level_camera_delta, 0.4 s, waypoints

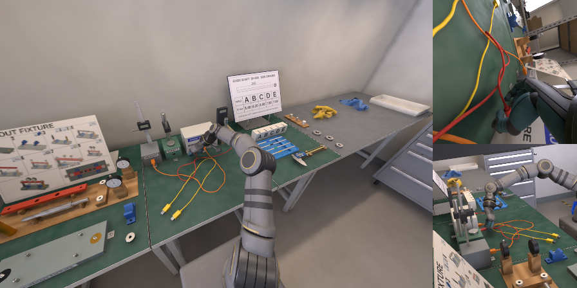R -121 568 609, -18 90 39, -91 0 -42, 11, tips 15 22 91, 14 57 92, 5 36 62. Base. Camera 594, 0 63 78, 100 0 0

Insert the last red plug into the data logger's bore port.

R501500498499500499499t500502500i500498500m500500500 B500500500
